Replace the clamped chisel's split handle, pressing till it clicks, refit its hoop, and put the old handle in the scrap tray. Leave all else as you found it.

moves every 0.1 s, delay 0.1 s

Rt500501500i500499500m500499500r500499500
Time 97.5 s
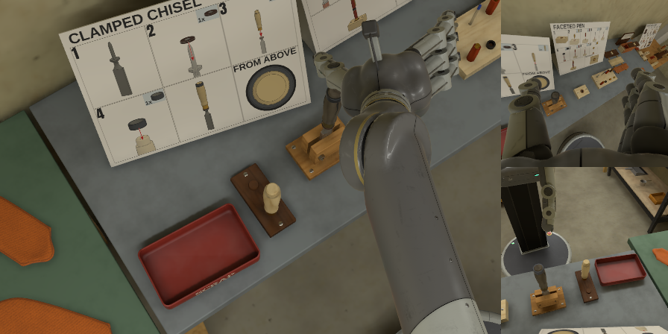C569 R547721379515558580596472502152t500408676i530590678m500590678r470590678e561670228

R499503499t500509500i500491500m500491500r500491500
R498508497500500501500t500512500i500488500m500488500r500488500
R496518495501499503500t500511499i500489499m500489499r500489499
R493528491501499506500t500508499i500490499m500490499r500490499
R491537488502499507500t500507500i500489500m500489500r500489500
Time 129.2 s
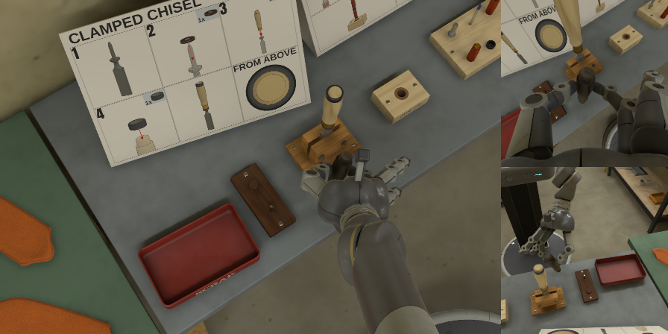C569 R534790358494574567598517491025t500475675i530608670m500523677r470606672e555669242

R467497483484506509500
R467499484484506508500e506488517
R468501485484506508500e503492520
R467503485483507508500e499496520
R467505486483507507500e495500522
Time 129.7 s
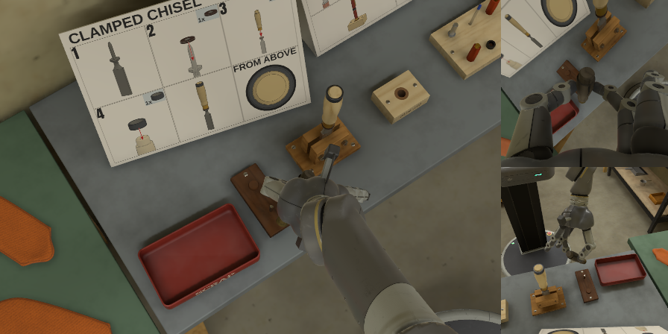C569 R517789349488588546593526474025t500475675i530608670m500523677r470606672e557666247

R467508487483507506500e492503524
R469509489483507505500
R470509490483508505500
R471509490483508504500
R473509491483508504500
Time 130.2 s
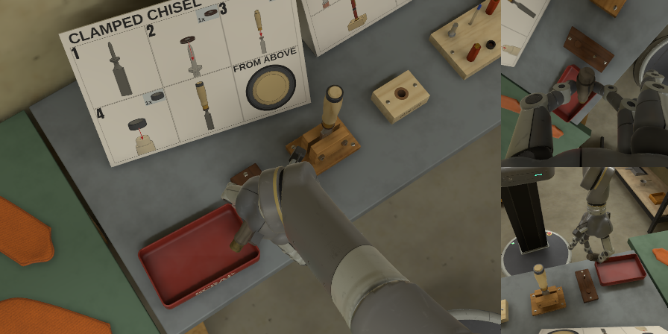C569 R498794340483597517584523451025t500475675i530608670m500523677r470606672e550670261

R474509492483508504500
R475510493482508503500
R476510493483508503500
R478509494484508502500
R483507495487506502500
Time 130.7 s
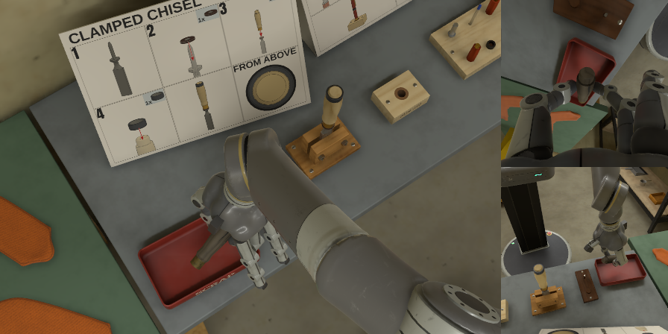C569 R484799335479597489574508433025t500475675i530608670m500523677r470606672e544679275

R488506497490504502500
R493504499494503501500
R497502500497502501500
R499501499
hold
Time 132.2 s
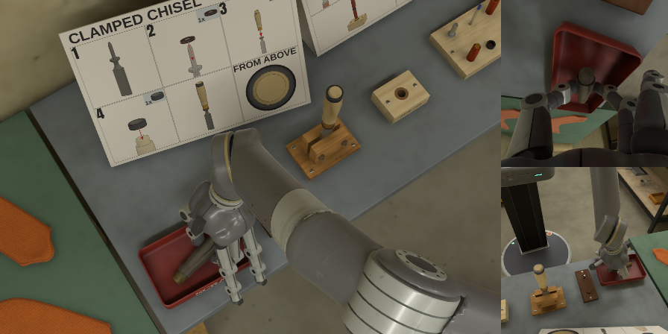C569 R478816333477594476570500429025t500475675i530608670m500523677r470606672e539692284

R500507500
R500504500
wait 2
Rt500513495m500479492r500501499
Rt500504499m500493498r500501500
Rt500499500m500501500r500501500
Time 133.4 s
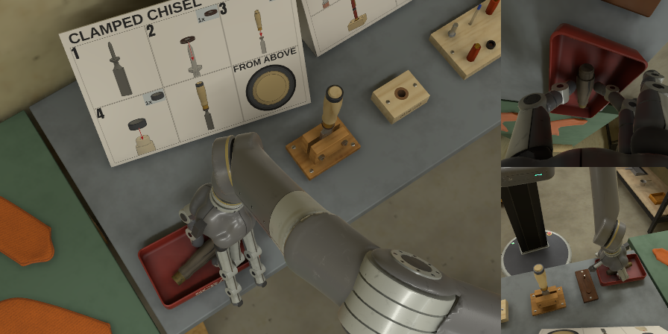C569 R478818333477594477570500429033t500471675i530608670m500528678r470605672e538693284

R500499500t500498500i500511492m500501500
R501495500m500501500r500513490
R501488500t500498500m500501500r500511492
R501476500i500505496m500501500
R501466498i500505496r500513489
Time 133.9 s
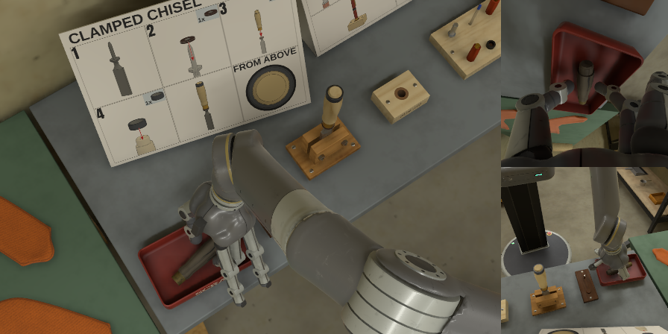C569 R478813333476594477570500429038t500468675i530617663m500529678r470615665e540689283

R505458495i500505496r500509492
R508456491i500505496r500505496
R511459489i500504496r500505496
R512466488i500503497
R509476490
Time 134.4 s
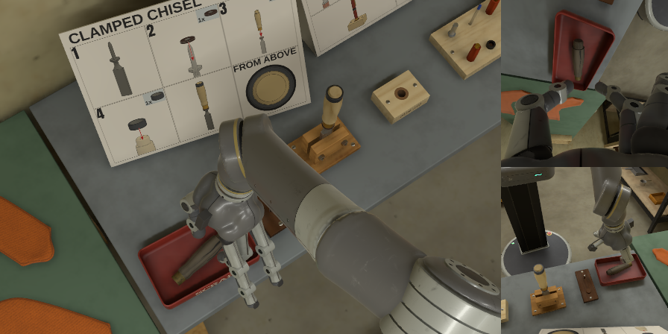C569 R483791328476594477570500429039t500468675i530623658m500530678r470623659e548673276

R505486494
R502494498r500502498
hold
R500500500
Rr500503497
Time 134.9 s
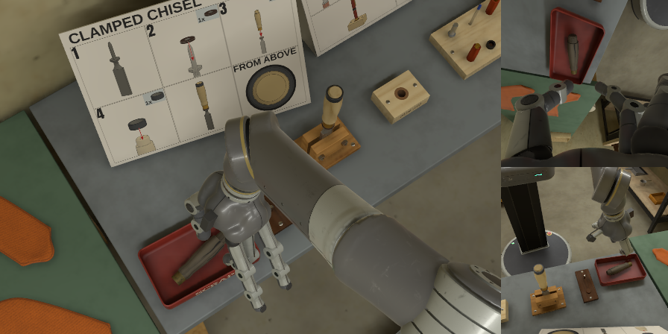C569 R484787327477594477570500429039t500468675i530624657m500530678r470622659e550670275

hold
hold
hold
hold
hold
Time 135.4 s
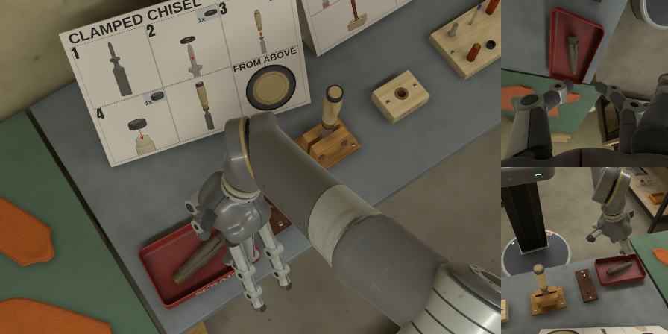C569 R484787327477594477570500429039t500468675i530624657m500530678r470622659e550671275

hold
hold
hold
hold
hold
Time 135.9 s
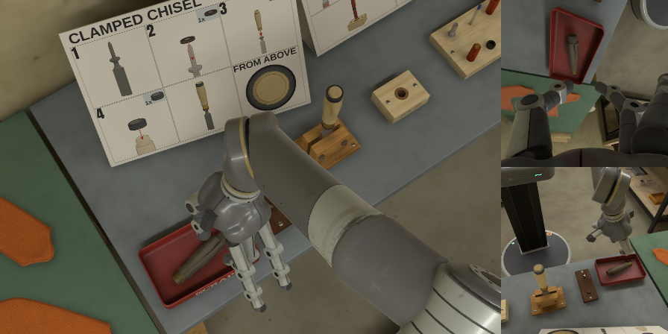C569 R484787327477594477570500429039t500468675i530624657m500530678r470622659e550671275

done
